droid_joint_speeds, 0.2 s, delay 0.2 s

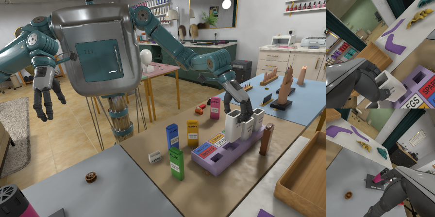R joints 62 30 -66 117 33 -97 70, 462 -97 1100, 0 0 -100, 100 0 0, 96, tips 15 -12 123, 21 106 124, 4 106 125. L joints 18 40 3 83 26 -68 21, 495 522 979, -1 -1 -100, -89 -46 1, 33, tips 15 -23 124, 21 -70 125, 4 -71 125. Torso joints 450. Base. Camera 1006 220 1316, -89 7 -45, 12 99 -10

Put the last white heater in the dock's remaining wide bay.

[0.00, 0.00, 0.00, -0.01, 0.00, 0.01, -0.01, 0.00, 0.000, 0.000, 0.000, 0.000, 0.000, 0.000, 0.000, 0.000, 0.000, 0.01, -0.02, -0.02, -0.05, -0.02, 0.04, -0.01, 0.81, 0.000, 0.000, 0.000, 0.000, 0.000, 0.000, 0.000, 0.000, 0.000, 0.000, 0.000, 0.000, 0.00]
